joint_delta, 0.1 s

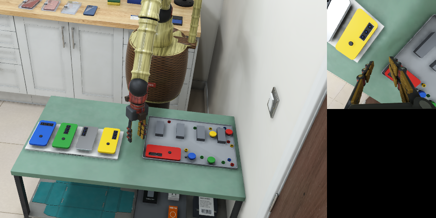R joints -1 36 28 82 0 33 -45, 656 7 89, 1 0 -100, -72 70 -1, 50. Torso joints 300. Base. Camera 1853 208 1220, -78 -6 -62, -14 99 9

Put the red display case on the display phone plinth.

R472501500498498502433500 B500500500
